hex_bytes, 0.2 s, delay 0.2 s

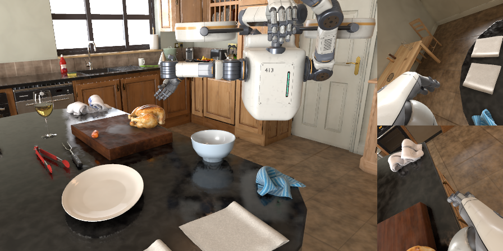R -182 333 1606, -73 51 -46, -21 47 86, 96, tips 16 -36 106, 21 129 107, 4 130 108, -12 131 104, -30 123 86. L 250 34 931, 0 100 0, 9 0 100, 96, tips 15 12 123, 21 -106 124, 4 -106 125, -13 -107 122, -28 -104 102. Camera 511, -1 31 95, 100 2 0

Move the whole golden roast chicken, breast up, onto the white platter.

6F381D8119348C29D0000800800800800800800800800800800800800800800800800800800800800800000800800800800800800800800800800800800800800800
